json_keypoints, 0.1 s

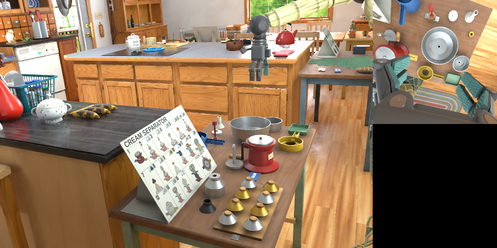R 670 -293 318, 0 0 -100, 2 -100 0, 109. Base. Camera 206 1205 668, 47 -82 -34, -88 -48 -7
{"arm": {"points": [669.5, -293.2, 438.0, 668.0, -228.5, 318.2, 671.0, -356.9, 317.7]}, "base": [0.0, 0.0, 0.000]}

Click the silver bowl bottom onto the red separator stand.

{"arm": {"points": [671.9, -251.5, 424.7, 665.8, -207.1, 304.9, 677.8, -294.9, 304.5]}}
